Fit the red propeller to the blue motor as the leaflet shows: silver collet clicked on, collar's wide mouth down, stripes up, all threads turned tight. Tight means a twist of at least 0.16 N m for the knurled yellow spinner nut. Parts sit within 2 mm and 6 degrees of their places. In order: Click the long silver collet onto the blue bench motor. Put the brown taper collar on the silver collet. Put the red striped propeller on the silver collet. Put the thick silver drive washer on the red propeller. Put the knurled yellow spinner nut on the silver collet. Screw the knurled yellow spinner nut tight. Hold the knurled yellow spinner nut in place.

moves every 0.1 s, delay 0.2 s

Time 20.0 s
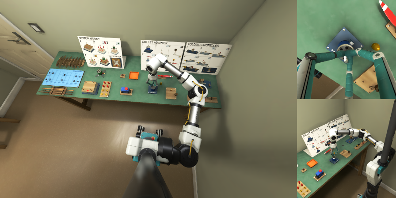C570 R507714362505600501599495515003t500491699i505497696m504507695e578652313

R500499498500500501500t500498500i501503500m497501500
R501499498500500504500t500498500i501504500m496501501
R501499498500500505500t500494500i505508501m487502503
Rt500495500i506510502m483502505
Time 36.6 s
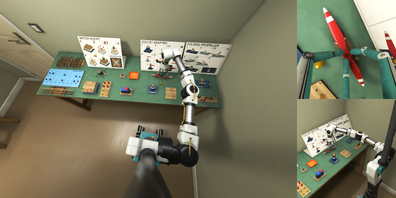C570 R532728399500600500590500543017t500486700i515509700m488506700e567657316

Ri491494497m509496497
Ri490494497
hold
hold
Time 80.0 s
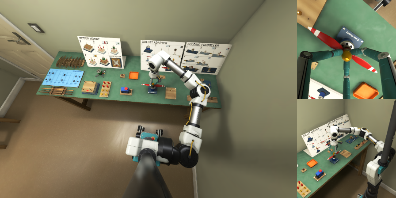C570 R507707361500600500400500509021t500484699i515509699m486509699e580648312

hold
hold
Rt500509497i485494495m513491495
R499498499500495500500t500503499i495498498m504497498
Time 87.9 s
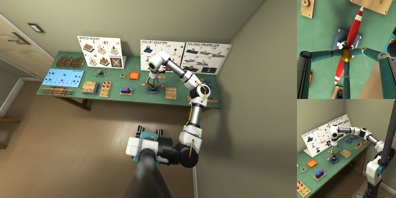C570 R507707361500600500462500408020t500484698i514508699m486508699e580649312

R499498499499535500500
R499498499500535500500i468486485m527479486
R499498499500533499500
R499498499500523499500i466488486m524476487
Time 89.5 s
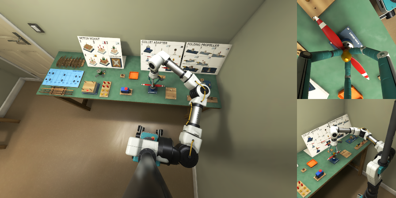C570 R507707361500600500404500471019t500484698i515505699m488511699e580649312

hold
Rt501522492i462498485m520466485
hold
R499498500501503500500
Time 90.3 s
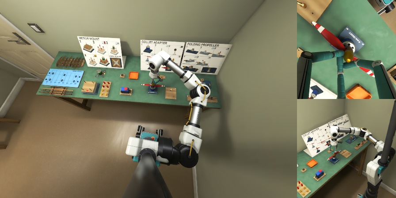C570 R507707362500600500401500485021t500488697i478506685m492486692e579649312

Rt500524491i503484499m526501491
hold
Ri502483499
R496500497500499500500i501487499m524497491
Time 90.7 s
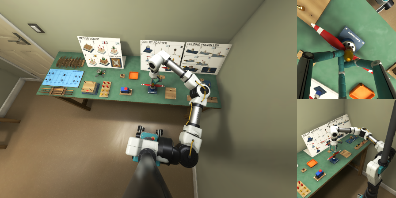C570 R507707362500600500400500490019t500488698i479506688m494488694e579649312

R496499497500495500500t500515495i509492503m515502496
R496499497500491500500t500498499i527502509m496513503
Rt500485501i541510511m482521505
Rt500484501i546513511m481522505
Ri547512510m486518504
Rt500501500i530503505m500506501
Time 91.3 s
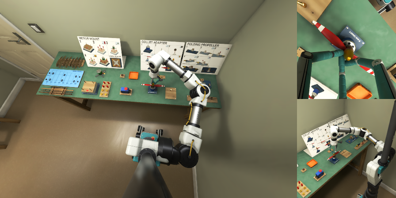C570 R507707362500600501401500484017t500483698i487509690m488495696e579649312

R500496499500499500500t500499500i507498500m499505500
R499490499t500496500i497497499m497503500
R499479497501499500500i494497499
R499471495503500501500
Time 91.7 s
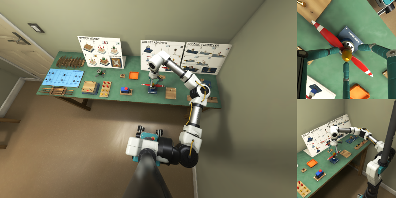C570 R507707361500600500402500482048t500474699i533518700m477513700e580649312

R501465490507500502500
R503462484511500503500i499500500
R505462478516500504500
R506463473519500505500e539484478
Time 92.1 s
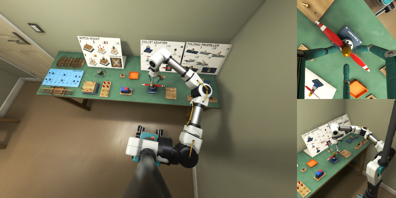C570 R507699361499600503402499482050t500469699i528516699m473515700e581645311

R506466472520500505500e538486477
R505470474518500505500e533487478
R503477480514500504500
R501483486510500503500
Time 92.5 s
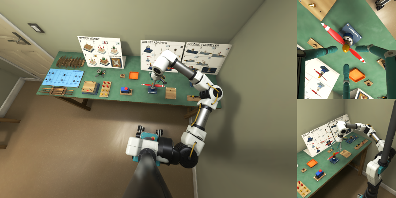C570 R509687355493597524402498482050t500468699i527516699m473515700e593639305

R500491492
hold
R499498499
hold
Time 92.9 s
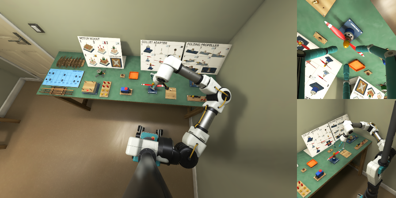C570 R510680350490592537402496481050t500468699i527516699m473515700e599637301

hold
R498502502498498499500t500502500i498499500m503499500
R497506505496496498500t500505500i496498500m504498500
R495513511492492496500i496498500
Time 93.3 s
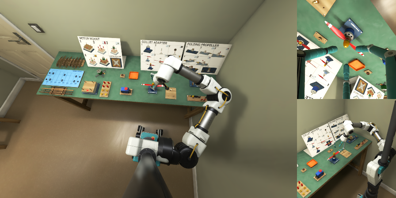C570 R510680350490592537402496481050t500468699i527516699m473515700e599637300

R494519515488489494500t500505499i493496499m507496499
R493524519485486493500t500501500i499499500m501500500
R493527522484485492500
R493527522484484492500
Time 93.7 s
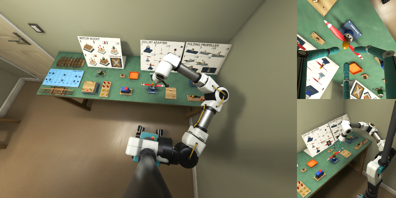C570 R509684353491595529403498474039t500474699i523513699m478513699e596638303

R493528521485485492500t500502500i498499500m502498500
R493528517487487494500i497498499m503498499
R495529513491490495500t500509498i488493497m512493497
R497528507495494497500t500500501i500500501m501500500
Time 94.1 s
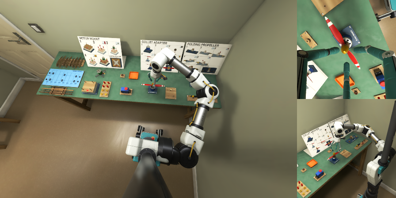C570 R508693359496600509410500457038t500474699i522513699m478513699e585642309

R498527502t500507498i492495498m509495498
R499521500t500498501i505503502m495503502
R499515499i503502501
Rm494503502
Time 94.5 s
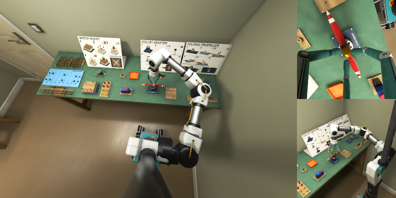C570 R507703362500600500414500449026t500479699i516509699m485509698e579646312

R499503499500500500500
hold
Rt500502500i498499500m503498500
Rt500505500i496498500m505497500
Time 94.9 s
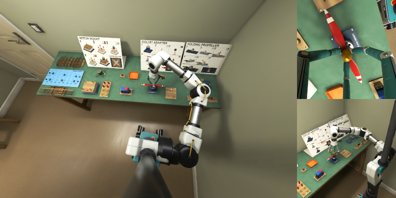C570 R507707362500600500414500449032t500478699i519511699m481511700e580648312

hold
Rt500505500i496498500m505497500
Rt500499500i496497500m501500499
Rt500504498i494497498m507496497
Rt500513496i484491494m518490493
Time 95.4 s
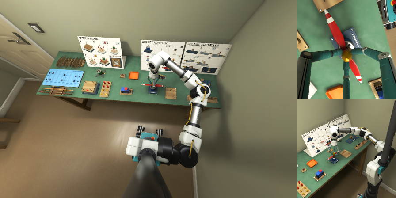C570 R507707362500600500414500449024t500482700i516509700m484509700e580648312

Rt500517495i481489492m521488492
R499498499500501500500t500515495
R498498499500507500500
R498498499500513500500i481490492
R498498499500518500500m520488492
R499498499500519500500
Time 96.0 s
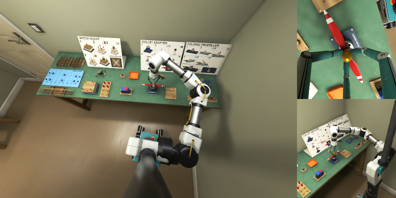C570 R507707362500600500412500453020t500484699i515508699m485509699e580648312

R499498499500514500500
Rt500516494i476491490m520484491
Rt500518493i472490488m521481489
Rt500520493i469489487m523479488
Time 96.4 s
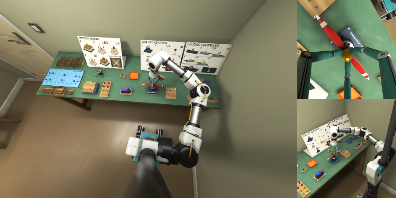C570 R507707362500600500405500470020t500484699i517506699m488511699e580648312

Ri469490487
Rt500520493m523478488
R499498498500506500500i468490487m522478488
R499498498500515500500
R499498498500518500500i468491487m522477488
hold
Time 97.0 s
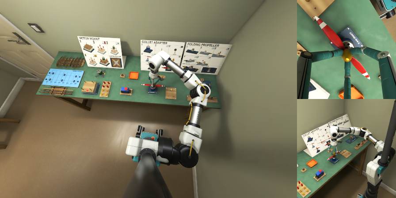C570 R507708362500600500404500474020t500485698i516506699m488511699e580648312

Ri468494487m522474487
hold
Ri468496487m520472487
hold
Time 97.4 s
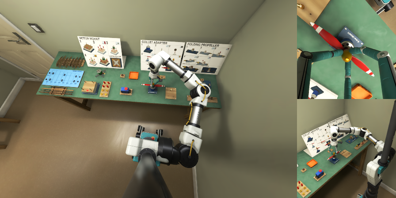C570 R507708361500600500401500487020t500485698i515505699m487511699e580648312

Ri467497487m520471487
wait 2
R498498500i466499487m519470487
hold
Rt501520493m519469487
hold
Rt501520493i466500487m518468486
hold
R498498500500503500500
R495497501501507500500t501515495i468492487m520507496
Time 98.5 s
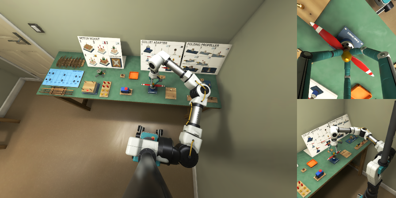C570 R507707362500600499401500486020t500484698i515507699m486509699e579648312

R494497503501512500500
R494497503501511500500
Rt500514494i473489488
R493498503m520505494
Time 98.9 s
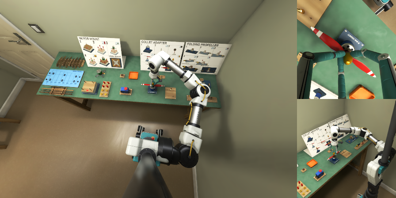C570 R507708361500600499400500490013t500490697i510511698m492488693e578648313

Rt500513495i471491488
hold
Ri471492488
R493498503501498501500t500507498i485496495m509501498
R493498503501493501500t500500499i500499500m500500501
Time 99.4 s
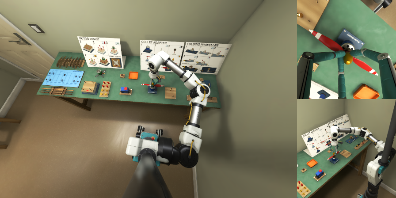C570 R507707362501600499400501498013t500490697i512509699m492488693e577648313

R494499503501492501500t500499500i501501500m499501500
Rt500500499m499502500
R496499501t500501499i500503499m499504500
Rt500501499m499504500
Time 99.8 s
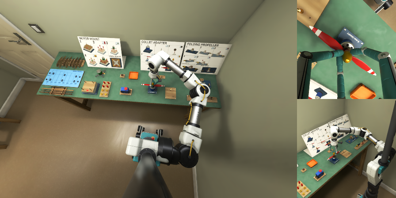C570 R506707362500600499400500492020t500485698i515509699m490486694e578648313

R497496499t500497499i503503499m493511502
R498492499500499500500t500489501i510505500m482518505
R499484498501499500500t500483501i513506500m476523505
R500476496502499500500t500487502i508502501m486524504
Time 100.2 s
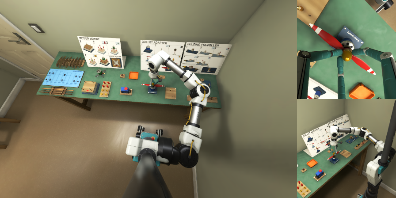C570 R506707362500600500400500491024t500482698i516512699m487489693e578648312

R501468493505500501500t500496501m499512502
R503463487509500502500m505503501
R504461481513500504500
R506462475518500505500m502499500
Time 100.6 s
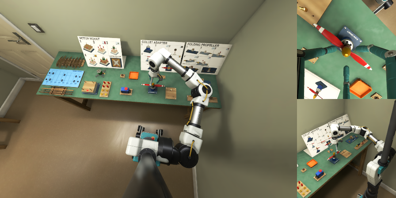C570 R507699361499600503400500490054t500467699i527516699m470518699e580645311

R506464473520500506500
R506468473520500505500
R505473477516500504500
R503480482512500503500
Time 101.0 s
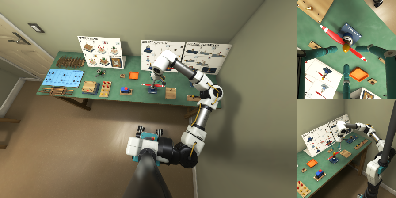C570 R509688356494598521401496490051t500468699i527516699m472516700e591639306

R501487489507500502500
hold
hold
R498498499
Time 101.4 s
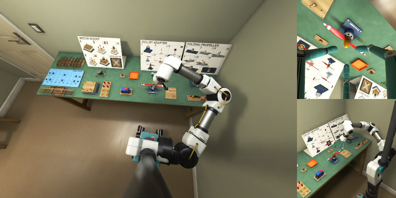C570 R510680350490592537401494489051t500468699i527516699m472516700e599637301

R498498499500500500500
hold
R499499499
hold
hold
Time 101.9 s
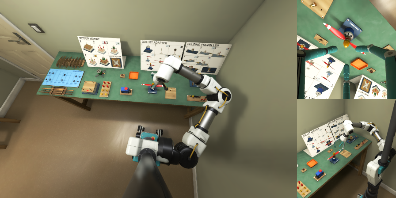C570 R510680350490592537401493489051t500468699i527516699m472516700e599636301

hold
hold
hold
hold
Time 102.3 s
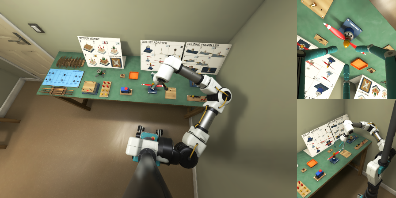C570 R510680350490592537401493489051t500468699i527516699m472516700e599636300

hold
hold
hold
hold
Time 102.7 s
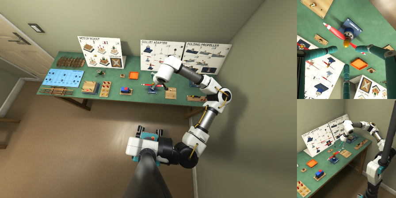C570 R510680350490592537401493489051t500468699i527516699m472516700e599636300

done
